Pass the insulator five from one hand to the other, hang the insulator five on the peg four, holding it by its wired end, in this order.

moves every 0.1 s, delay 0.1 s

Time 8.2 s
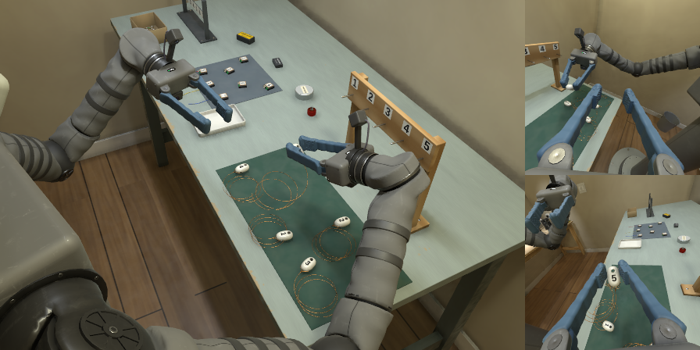C544 R517660437433528569573506568023e527669321 L480640431570522432432493427042e378681447

R493481480516492516500e484518499 L530526495505493502500
R494482480516491516500 L531525494505493503500
R494484480517491517500 L531524493505492503500
R494485480517491517500 L532522492505492503500
R495487481516492516500 L530520491506492502500e515507489
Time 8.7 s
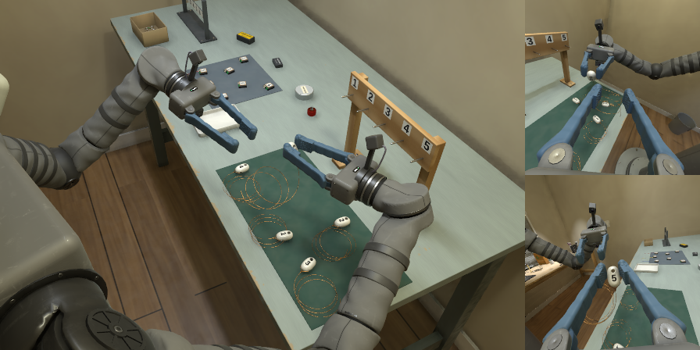C544 R514652428422496563563505578023e521676320 L493651429575528440439496421042e382683444

R495488483515493515500 L527517490505493502500
R495491486512494512500 L522513491505494502500
R495494489509495509500 L516509492
R496496493506497506500 L510505495502497501500
R498498496
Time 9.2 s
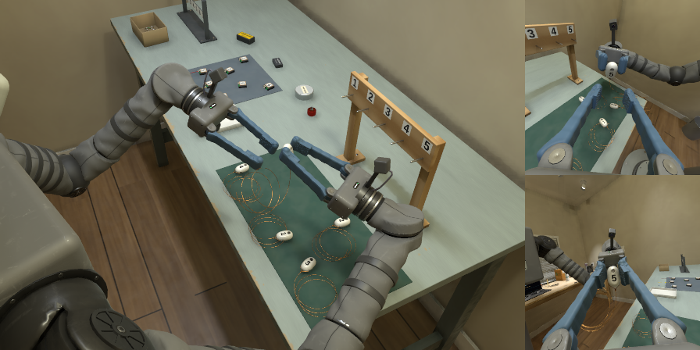C544 R512648422420469552554501584023e515681321 L503658426579535449446499416042e388685441

hold
hold
hold
hold
hold
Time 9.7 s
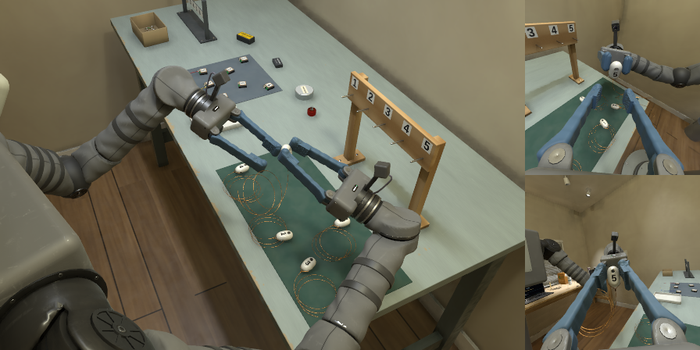C544 R512647421421465550553500585023e514682321 L504658425579535451447500415042e388686440

hold
hold
hold
hold
L505499497500499500500
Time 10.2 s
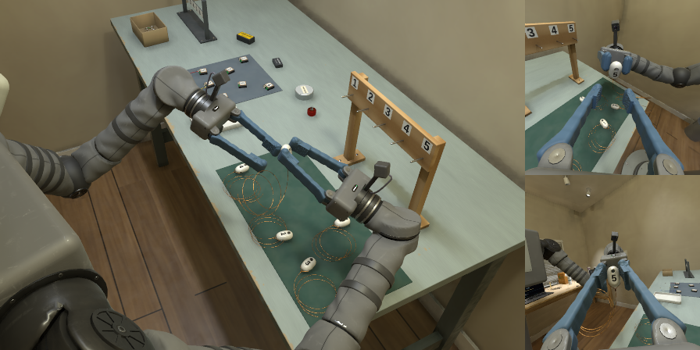C544 R512647421421465550553500585023e514682321 L504658425579535451447500415042e388686440

L510498494499497499500
L516497491499495499500
L519496490499494499500
L519496490499496499500
L517496491
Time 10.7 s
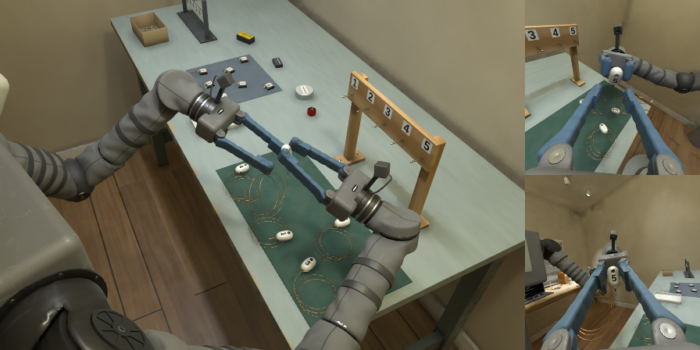C544 R511647421421465550553500585023e514682321 L509658423582534454451499413042e391687438

L512498494e512501493
L507499495
hold
hold
L501500499
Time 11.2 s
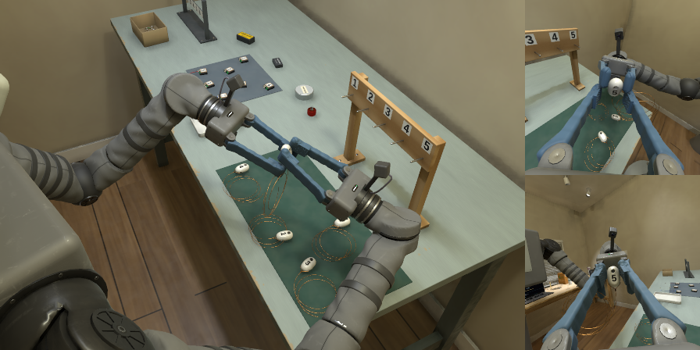C544 R512647421421465550553500585023e514682321 L514657420583533455453499412042e396687436

L501500500500500500469
hold
hold
hold
hold
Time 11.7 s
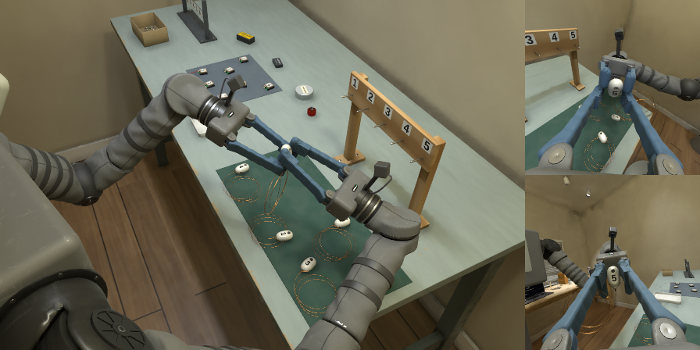C544 R512647421421465550553500585023e514682321 L514657420583533455453499412021e396687436

hold
hold
hold
hold
hold
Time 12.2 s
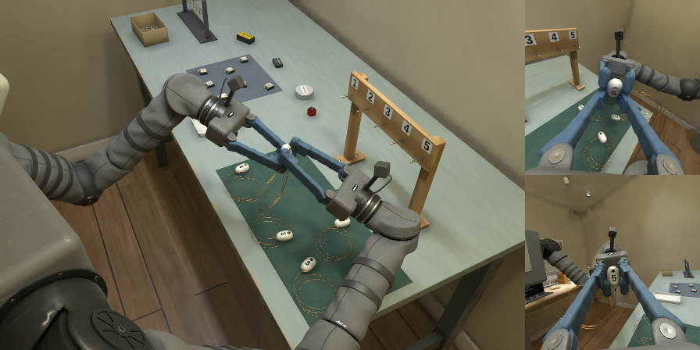C544 R512647421421465550553500585023e514682321 L514657420583533455452499412017e396687436

hold
hold
hold
hold
hold
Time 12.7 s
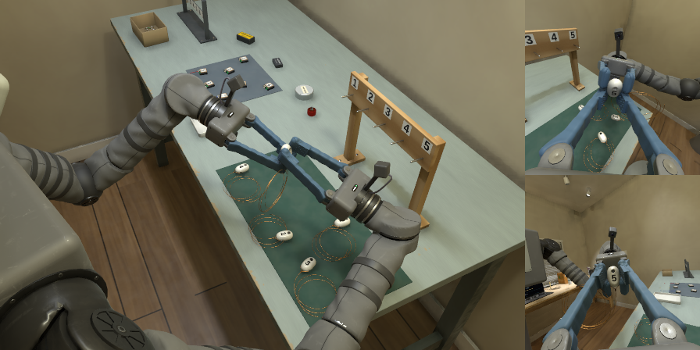C544 R512647421421465550553500585023e514682321 L514657420583533455452499412017e396687436

hold
hold
hold
hold
R500500499500500500524
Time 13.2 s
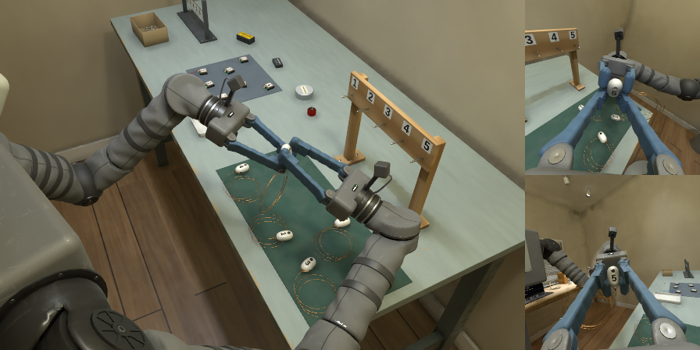C544 R512647421421465550553500585023e514682321 L514657420583533455452499412017e396687436

hold
hold
hold
hold
hold
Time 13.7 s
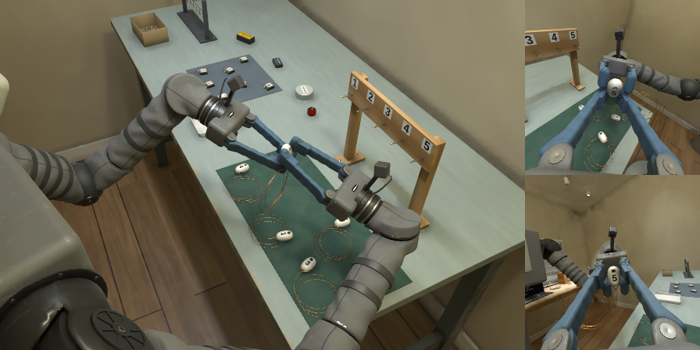C544 R512647421421465550553500585036e514682321 L514657420583533455453499412017e396687436

Le497498504
Le489490517
Le481481531
Le477473540
Le476468541
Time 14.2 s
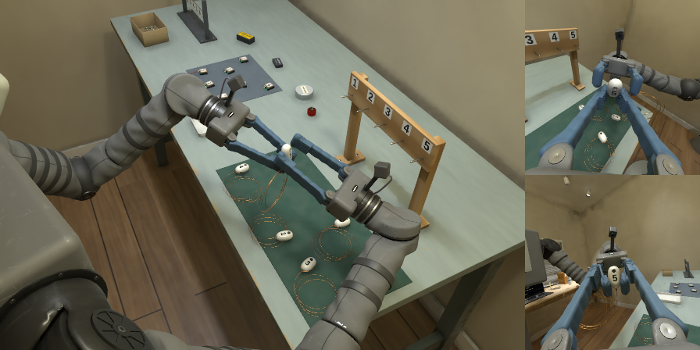C544 R512647420421465550553500585047e514682321 L514657420583534455453499412017e391682444

Le477465540
L499500500e479462539
Le481459537
Le484457534
Le487455532
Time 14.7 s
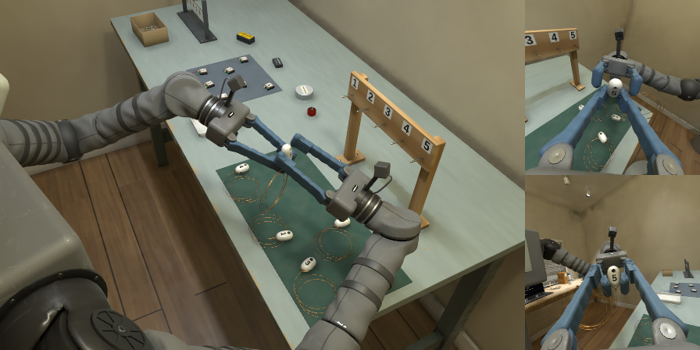C544 R512647420421465550553500585047e514682321 L514657420583534455453499412017e385670457

Le489454529
Le492453526
Le494453523
Le496453520
Le498453517
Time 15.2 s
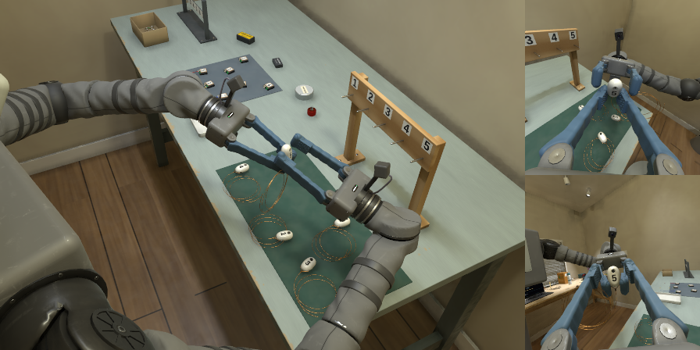C544 R512647420421465550553500585047e514682321 L514657419583533455453499412017e380651468

Le500453515
Le502454513
Le503454510
Le505455508
Le506456506
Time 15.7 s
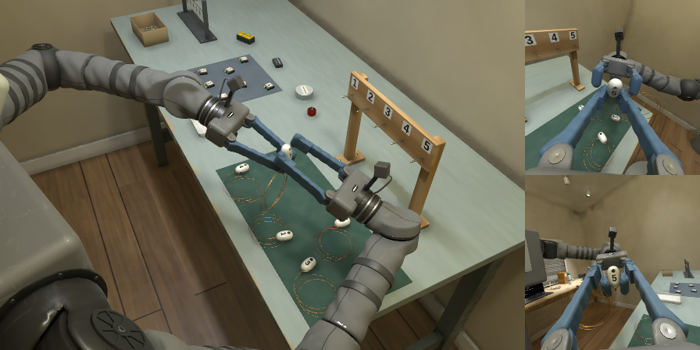C544 R512647420421465550553500585047e514682321 L514657420583533455453499412017e380632474

Le507459504
Le507463502
Le507469501
Le506475500
R503502498 L499499502
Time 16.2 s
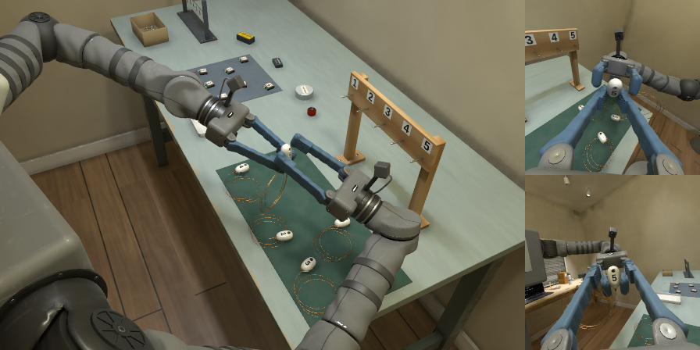C544 R512647420421465550553500585047e514682321 L514656420583533455453499412017e383616476

R510505494 L496498505501498501500
R519509487 L495498505502496501500
R529514481 L498498505503493502500
R536518475 L504500504505489503500e533416481
R541522472 L510502508507485504500e550403466
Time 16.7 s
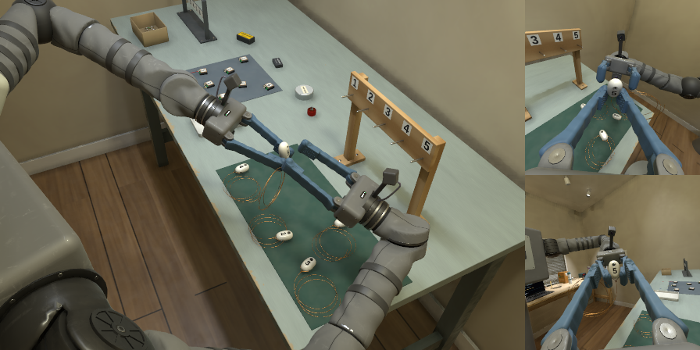C544 R517650417421465550553500585047e517680319 L513656421584534459456500410017e385604476

R543523470 L516505513510480505500e561407455
R543525469 L523507516512478506500e565423448
R541525470 L528510516513477506500e568441443
R538524472499499499500 L533511514513477506500e570455439
R533521475 L538511512512477506500e569470439
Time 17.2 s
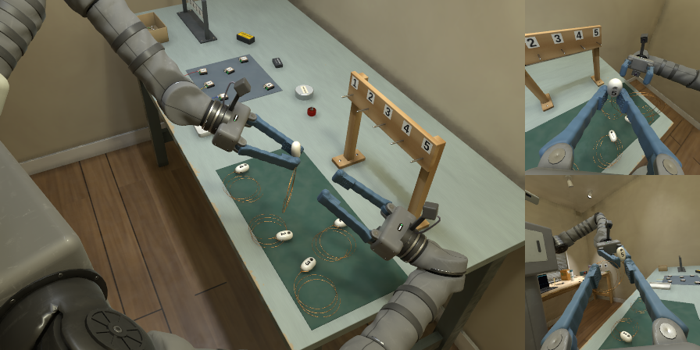C544 R534659405421464550553500585047e526673315 L520658424589543484479509403017e407572460

R526516480 L542512511512477506500e565484441
R518512486500500500500 L545512510511477505500e561497445
R510506492 L548512510511478505500e558507447
L549512510511478505500e555515449
L551511512511478505500e551523452
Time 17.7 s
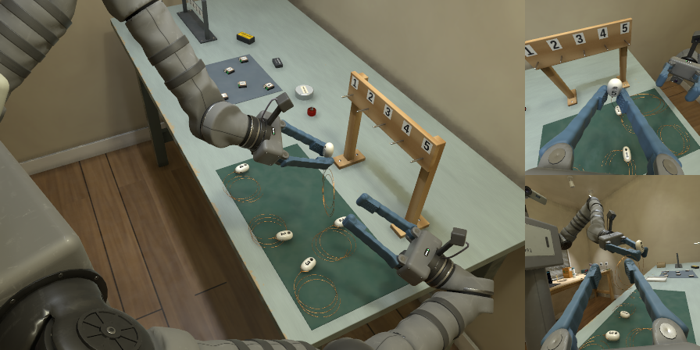C544 R544666397421465550553500585047e531664318 L537662431585549520509524403017e433565438

L550511512510479505500e546531460
L548509512508482504500e538539473
L542508511506486503500e529542487
L534506509503491502500e518539500
L524505507e510532506
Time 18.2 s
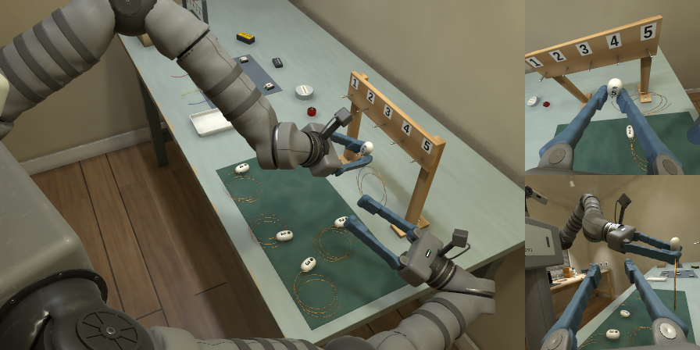C544 R545666397421465549553500585047e532664318 L556666437572549549532539414017e450577423

Le504520507
L506502501500500500500
hold
hold
hold
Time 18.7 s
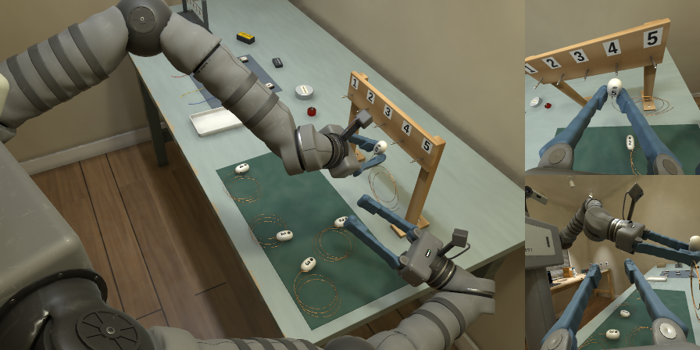C544 R545666397421465549553500585047e532664318 L562667439569550553535541416017e453585425

hold
L500500500
hold
hold
hold
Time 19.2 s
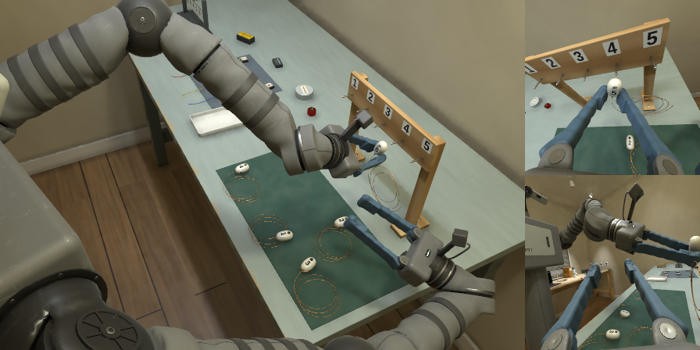C544 R545666397421465549553500585047e532664318 L562667439569550553535541416017e453586425

hold
hold
hold
hold
L502500501501499498500
L504501502502499495500e502512504
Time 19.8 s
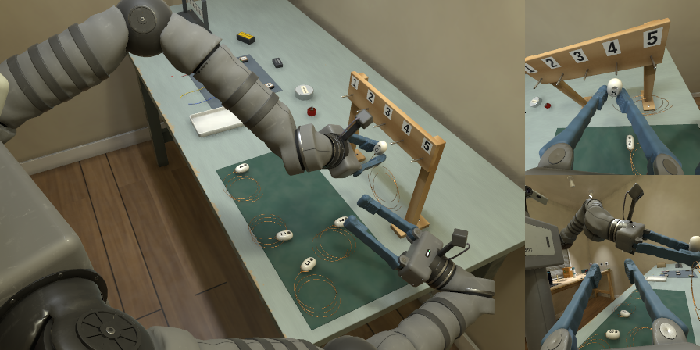C544 R545666397421465549553500585047e532664318 L562667439569550553535540416017e453585425

L506502502503499494500e502517506
L507501503503499494500e502519508
L507500503502499495500e501517507
L506500503e500515507
L506501503e500513507
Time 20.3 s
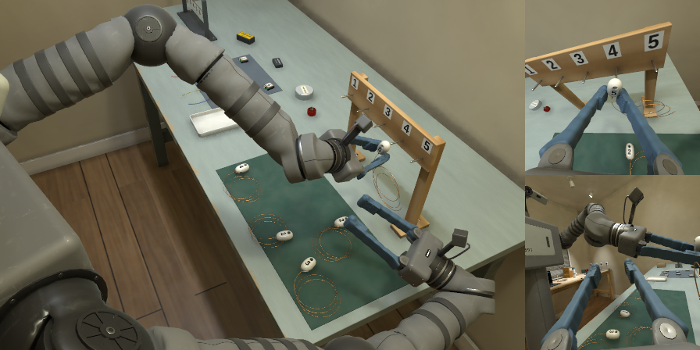C544 R545666397421465550553500585047e532664318 L565667440571543555539541418017e454591427

L506501503e499512507
L506501503e499512507
L506500503e499512507
L506500503e499512506
L506501503e499512506
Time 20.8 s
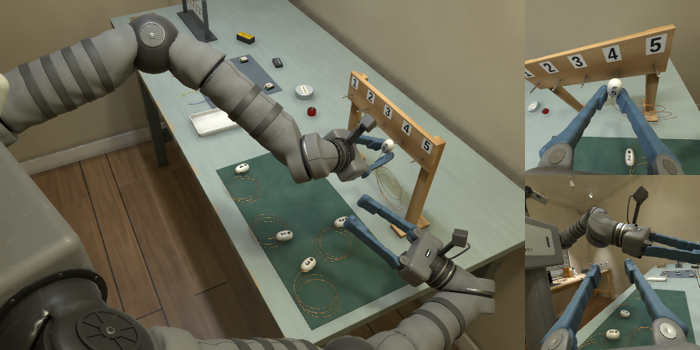C544 R545666397421465550553500585047e532664318 L567668441572542555540540418017e453596430

L506500503e499512505
L505501503e499512505
L506500502e499512504
L506500503e499512504
L506501503e500513504
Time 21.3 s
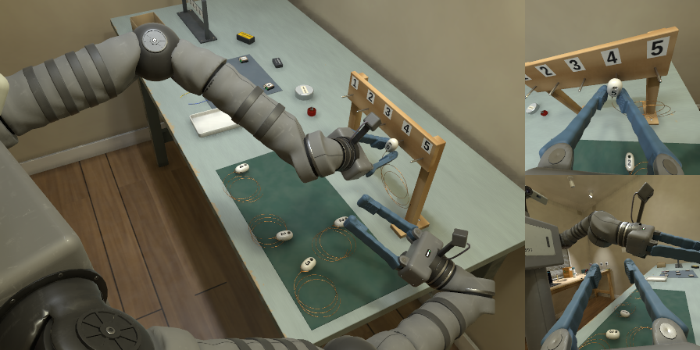C544 R545666397421465549553500585047e532664318 L570668443572542555540540418017e453601432

L505501503e500513503
L504502502e500510502
Le500506501
L501501501
hold
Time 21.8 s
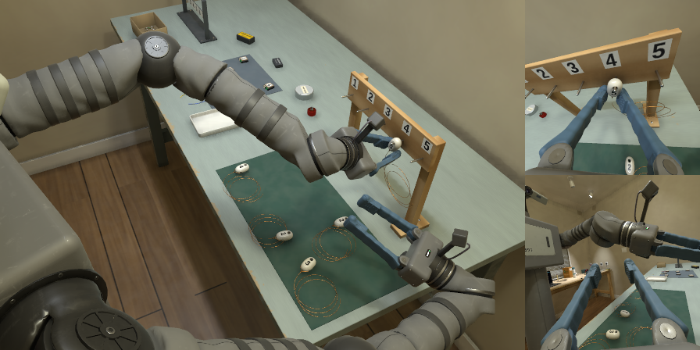C544 R545666397421465549553500585047e532664318 L572668443572542555540540418017e453606433

hold
hold
hold
hold
hold
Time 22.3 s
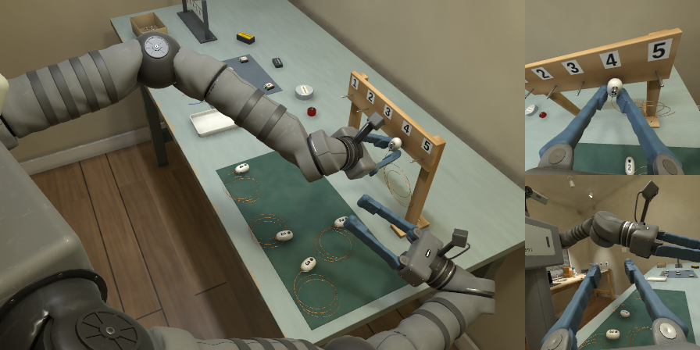C544 R545666397421465549553500585047e532664318 L572668444572542555540540418017e453606433

hold
L500501500500500500517
hold
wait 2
L500498499
L498497498
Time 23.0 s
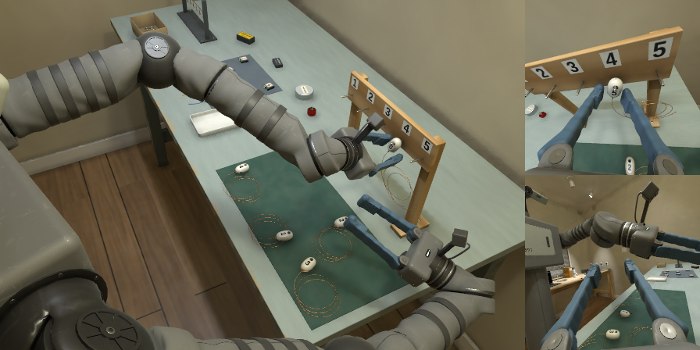C544 R545666397421465549553500585047e532664318 L572668444572542555540540418034e453606433

L494494496
L489491492
L483488488
L477485484
L471483481500500500527
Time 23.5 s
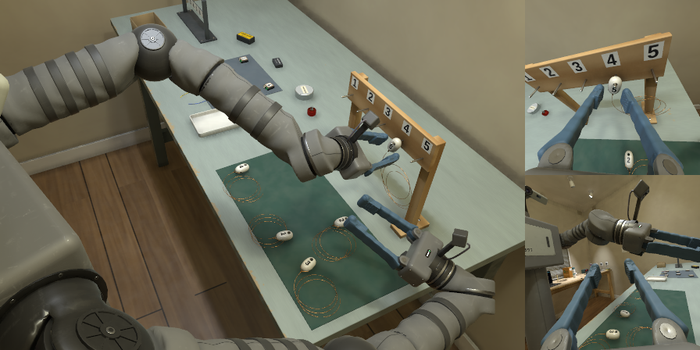C544 R545666397421465549553500585047e532664318 L568665441572542555540540418034e452603435

L466483478
L464483478
L466486479
L469489482
L475492485e494484502
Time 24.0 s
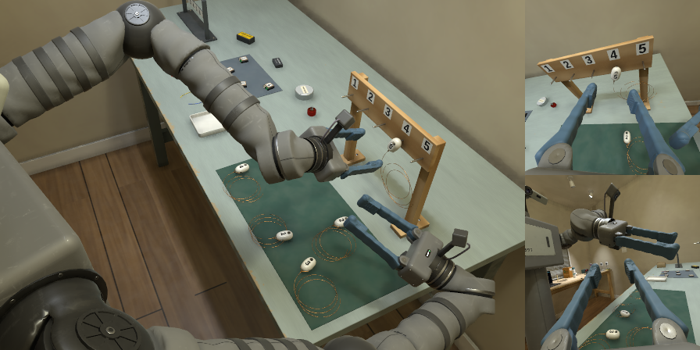C544 R545666397421465549553500585047e532664318 L554659432572542555539540417061e446595440

L482495490e496488500
L490497494e499492499
hold
hold
hold
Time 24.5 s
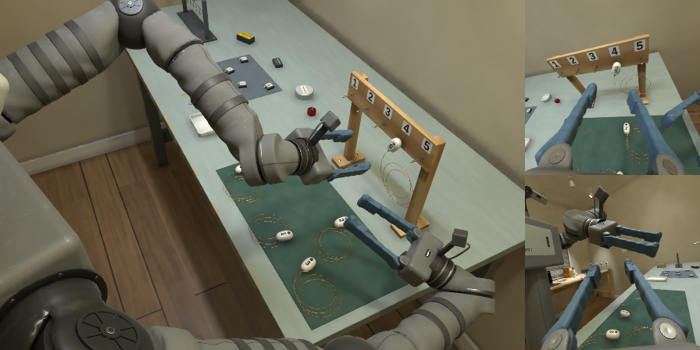C544 R545666397421465549553500585047e532664318 L548657428572542555540540418061e445590440

hold
hold
hold
hold
hold
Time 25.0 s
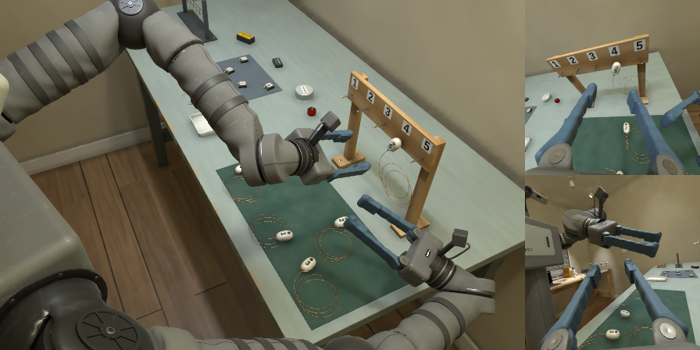C544 R545666397421465549553500585047e532664318 L548657428572542555540540418061e445590440

hold
hold
hold
hold
hold
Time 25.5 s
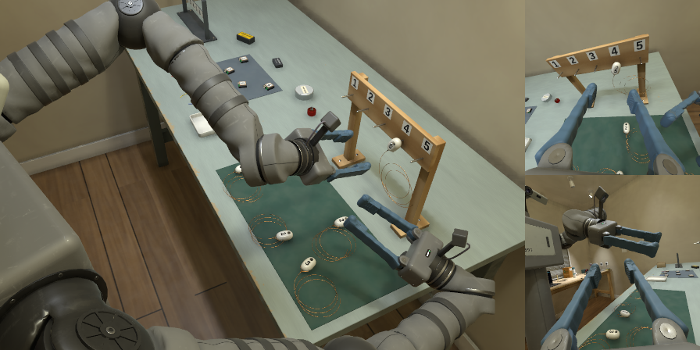C544 R545666397421465549553500585047e532664318 L548657428572542555540540418061e445590440

hold
hold
hold
hold
hold
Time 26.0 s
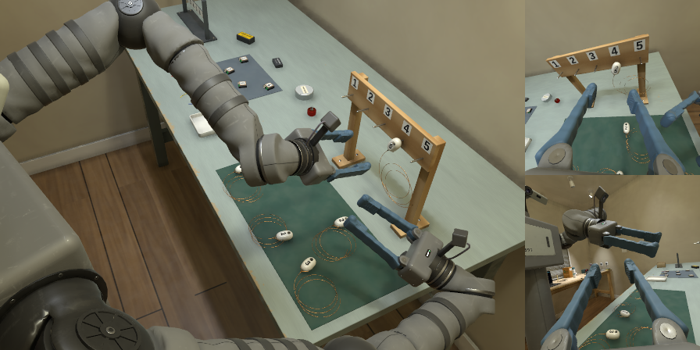C544 R545666397421465549553500585047e532664318 L548657428572542555540540418061e445590440

done
